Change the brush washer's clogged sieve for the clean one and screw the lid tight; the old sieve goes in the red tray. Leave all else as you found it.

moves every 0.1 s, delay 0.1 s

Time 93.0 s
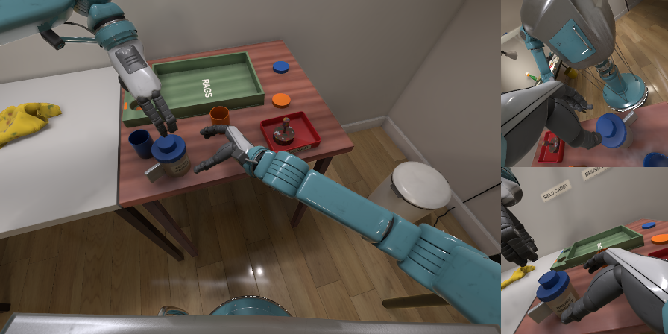C557 R477609329410544504504500600091t515494625i521600625m504600625e581599266 L457586330500600500433500575059t515490624i521416625m504416625e406534293

done
